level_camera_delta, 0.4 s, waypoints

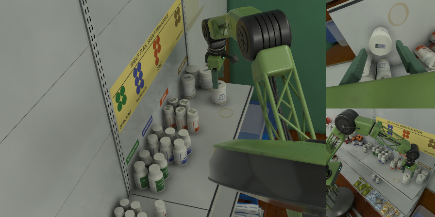R 108 1038 1483, 0 100 0, -35 0 -94, 72. Base. Camera 1145, -7 61 79, 99 11 0

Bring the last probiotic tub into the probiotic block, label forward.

R501525501 B500500500
